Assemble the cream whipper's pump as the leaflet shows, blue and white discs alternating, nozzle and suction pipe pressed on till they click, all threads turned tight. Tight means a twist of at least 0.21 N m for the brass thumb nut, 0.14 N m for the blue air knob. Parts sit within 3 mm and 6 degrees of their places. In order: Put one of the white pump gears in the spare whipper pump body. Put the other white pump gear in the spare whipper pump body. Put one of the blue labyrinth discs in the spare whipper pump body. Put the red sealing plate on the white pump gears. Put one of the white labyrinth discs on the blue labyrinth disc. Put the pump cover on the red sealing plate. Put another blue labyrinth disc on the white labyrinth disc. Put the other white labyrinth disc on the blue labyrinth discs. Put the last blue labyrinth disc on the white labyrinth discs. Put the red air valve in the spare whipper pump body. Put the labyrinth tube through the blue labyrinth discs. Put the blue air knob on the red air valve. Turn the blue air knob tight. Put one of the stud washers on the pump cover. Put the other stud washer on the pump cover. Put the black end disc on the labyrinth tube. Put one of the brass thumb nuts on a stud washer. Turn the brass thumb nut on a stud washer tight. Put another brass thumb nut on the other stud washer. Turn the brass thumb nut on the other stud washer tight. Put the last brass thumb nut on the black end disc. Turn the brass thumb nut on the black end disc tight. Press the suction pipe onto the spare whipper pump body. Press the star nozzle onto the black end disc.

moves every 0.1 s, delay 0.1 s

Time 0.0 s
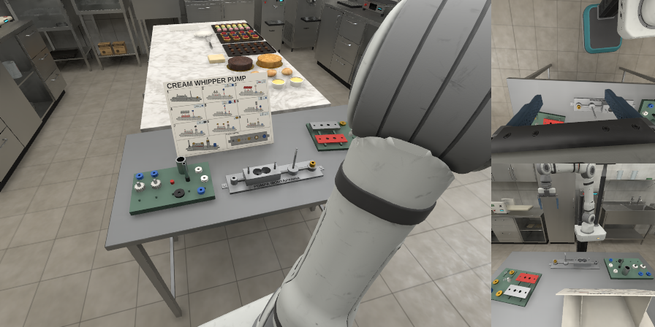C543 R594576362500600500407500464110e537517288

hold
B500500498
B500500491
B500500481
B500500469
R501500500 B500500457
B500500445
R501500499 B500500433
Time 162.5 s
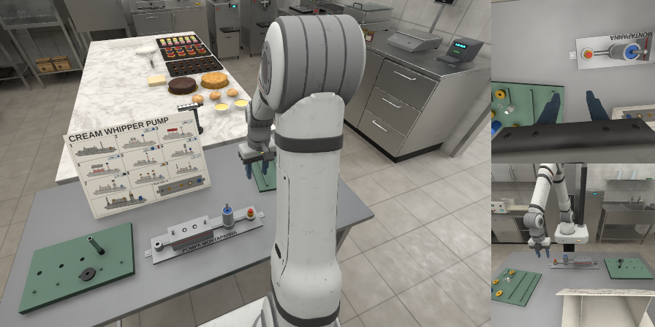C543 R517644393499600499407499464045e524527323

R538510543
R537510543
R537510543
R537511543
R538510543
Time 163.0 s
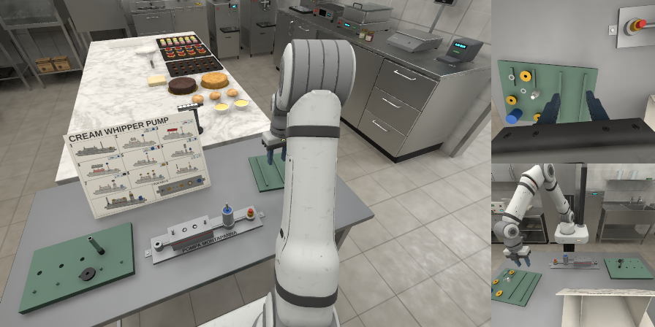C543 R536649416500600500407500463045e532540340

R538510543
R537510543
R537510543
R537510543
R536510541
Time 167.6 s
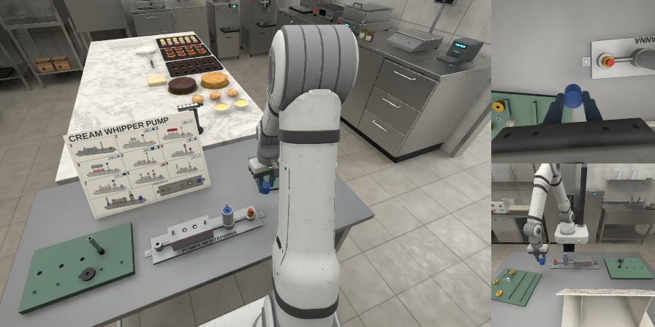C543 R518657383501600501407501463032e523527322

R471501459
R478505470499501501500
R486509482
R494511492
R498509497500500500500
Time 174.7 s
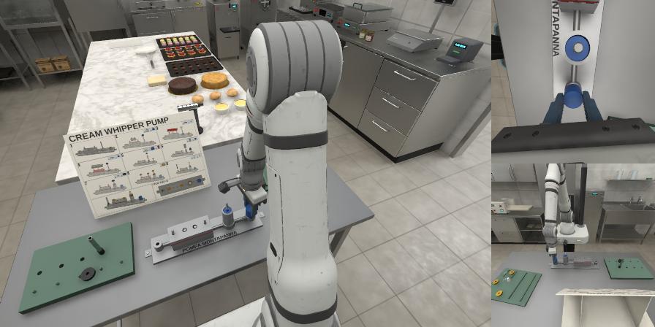C543 R508665369500600500468500595032e518527321

R500501500500553500500
R500501500500552500500
R500501500500552500500
R500501500501553500500
R500501500501551500500
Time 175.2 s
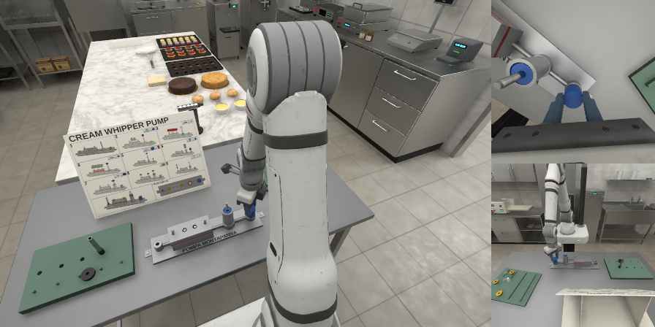C543 R508665370500600500558500582032e518527321

R500501500500542500500
R500501500500531500510
R500501500500519500500
hold
R500501500500490500500
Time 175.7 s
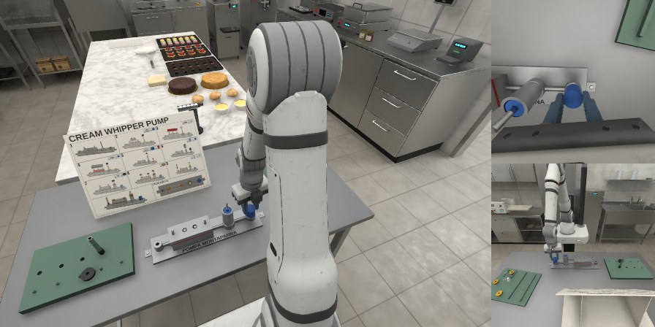C543 R508665370500600500589500546041e518527322

R500500500500473500500
R500500500500458500500
R500500500500449500500
R500500500500444500500
R500500500500443500500
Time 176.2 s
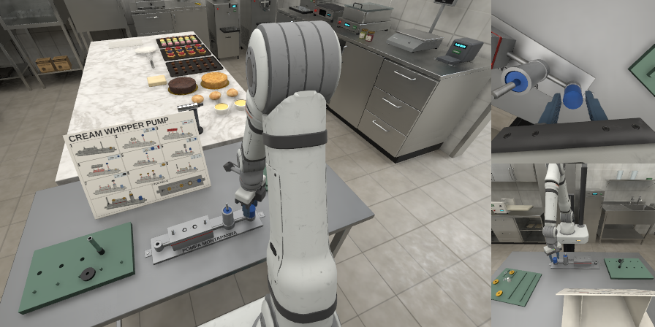C543 R508666370500600500535500594042e518527322

R500500500500443500500
R500500500500443500500
R500500500500443500500
R501499499500443500500
R501500499500443500500
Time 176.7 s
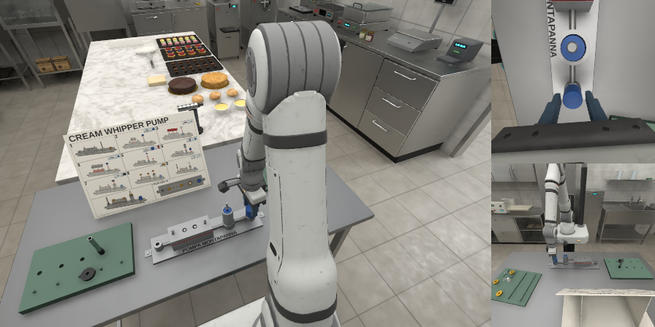C543 R508666369500600500438500579042e518527322

R500500500500443500500
R500500500500443500500
R500500500500443500500
R500500500500444500500
R500500500500444500500
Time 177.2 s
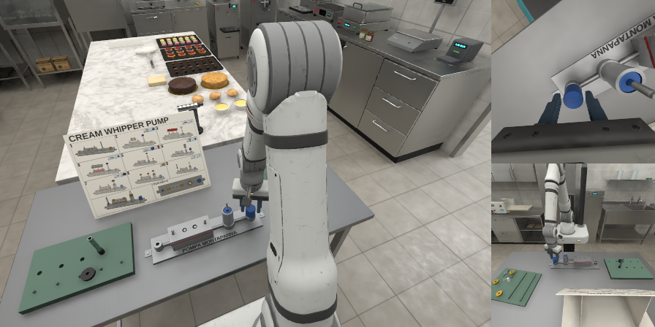C543 R508666370500600500401500489042e518527322

R500500500500443500500
R500499500500443499500
R500499500500443499500
R500500500500443500500
R500500500500443500500
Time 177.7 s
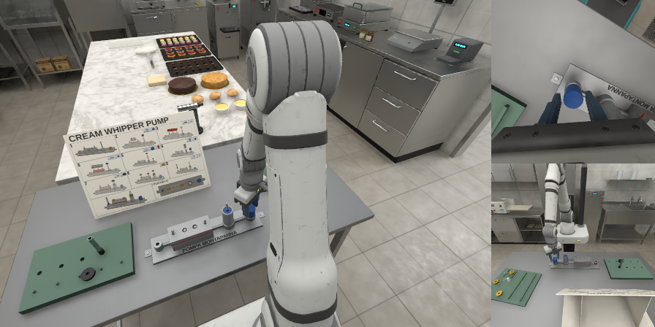C543 R508666370500600500458500409042e518527322

R500500500500443500500
R500500500500443500500
R500500500500443500500
R500500500500443500500
R500500500500443500500
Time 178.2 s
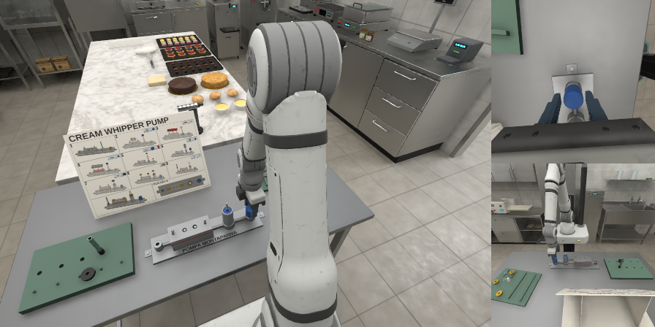C543 R508666370500600500555500417042e518527322

R500500500500443500500
R500499500500445500500
R500499500501455500500
R500500500501467500485
R500500499500480500500
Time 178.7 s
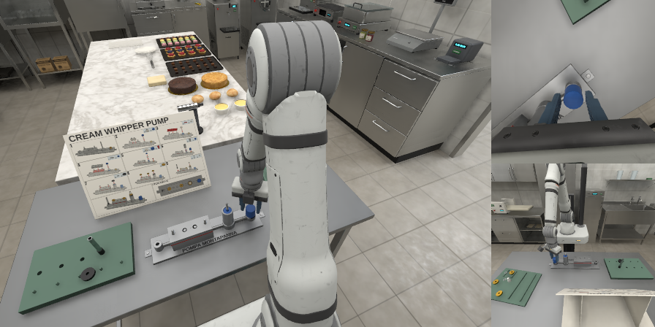C543 R508666370500600501599500487042e518527322

R500500499499490500500
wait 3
R500500500500500500493
R500500500500500500504
hold
hold
R500500500500514500500
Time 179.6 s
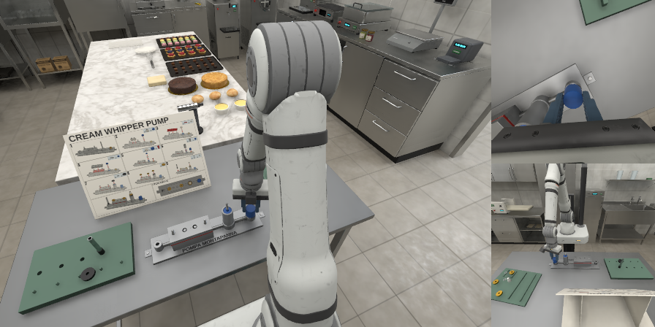C543 R508666369500600500600500496032e518527322

R500500500500529500500
R500500500500543500500
R500500500500551500500
R500500500500556500500
R500500500500554500500
